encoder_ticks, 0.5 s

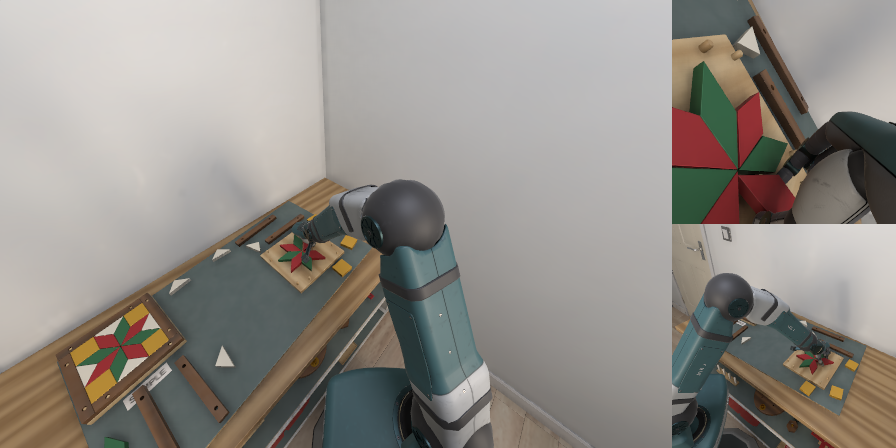R joints -32 30 111 -6 -27, 562 314 42, 31 -13 -94, 59 81 8, 18, tips 15 22 124, 15 68 125, 6 43 68. Torso joints 546. Base. Camera 21 178 680, 71 4 -71, 6 -100 0
1681,2384,3314,1980,1735,18,15,22,124,15,68,125,6,43,68,546,0,0,2048

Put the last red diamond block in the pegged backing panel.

1679,2387,3311,1980,1737,16,15,23,124,15,67,125,6,43,68,546,0,0,2048
